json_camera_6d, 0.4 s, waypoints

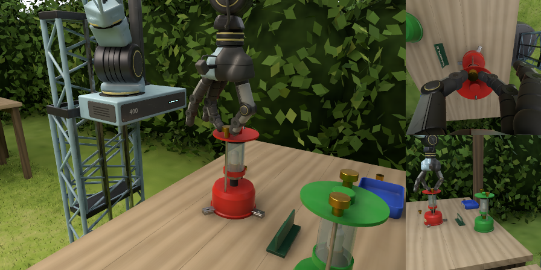R 56 -26 671, -1 95 31, -71 -23 66, 19, tips 0 -23 175, 30 95 176, 0 19 178, -30 95 176. Camera 426, 0 -95 -31
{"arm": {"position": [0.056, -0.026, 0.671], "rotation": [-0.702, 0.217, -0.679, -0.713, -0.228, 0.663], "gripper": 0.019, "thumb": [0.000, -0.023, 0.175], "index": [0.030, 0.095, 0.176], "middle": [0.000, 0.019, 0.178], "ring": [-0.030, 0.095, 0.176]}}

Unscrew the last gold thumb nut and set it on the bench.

{"arm": {"position": [0.056, -0.028, 0.670], "rotation": [-0.475, 0.274, -0.836, -0.880, -0.153, 0.449], "gripper": 0.022, "thumb": [0.000, -0.024, 0.174], "index": [0.030, 0.096, 0.176], "middle": [0.000, 0.020, 0.178], "ring": [-0.030, 0.095, 0.176]}}
